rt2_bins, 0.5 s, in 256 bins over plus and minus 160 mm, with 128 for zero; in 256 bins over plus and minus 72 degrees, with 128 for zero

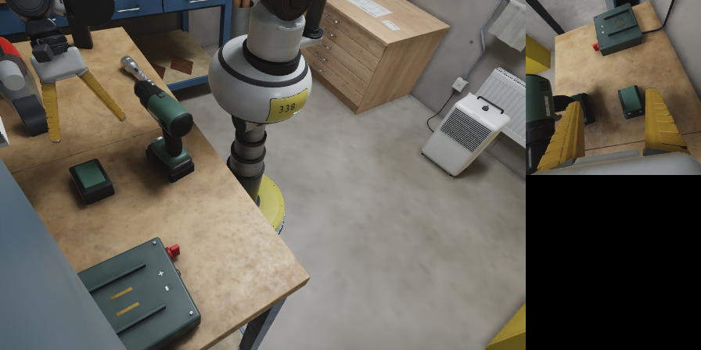R 123 -547 173, 55 7 -84, -4 -99 -11, 111. Camera 736 -611 722, -46 46 -76, 56 82 15

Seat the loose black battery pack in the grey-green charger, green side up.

0 111 106 65 118 118 136 0
